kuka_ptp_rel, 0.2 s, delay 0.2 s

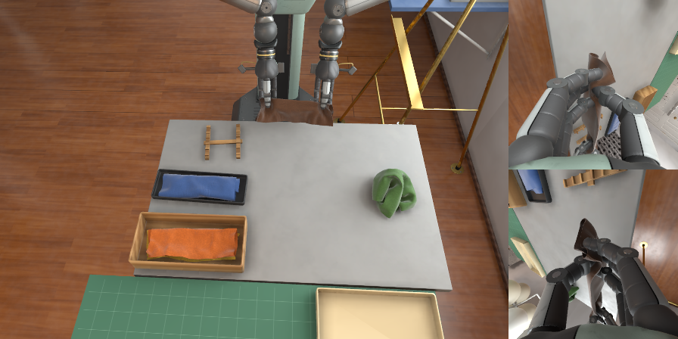R joints 119 16 -112 118 -68 -15 9, 551 -30 906, 54 5 -84, -84 -1 -55, 0, tips 0 -3 145, 23 -4 143, 0 14 149, -23 0 145. L joints 117 40 -112 128 -69 -20 -6, 549 160 902, 55 -4 -83, 83 -1 55, 0, tips 0 6 144, 23 3 143, 0 -10 150, -23 4 144. Torso joints 606. Base. Camera 1445 10 1870, -54 -6 -84, -6 100 -4

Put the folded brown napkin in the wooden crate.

R: PTP_REL {A1 0.40, A2 2.45, A3 0.10, A4 -0.26, A5 0.61, A6 1.16, A7 -2.61}
L: PTP_REL {A1 0.14, A2 -2.00, A3 0.94, A4 -2.08, A5 -0.41, A6 1.84, A7 0.24}
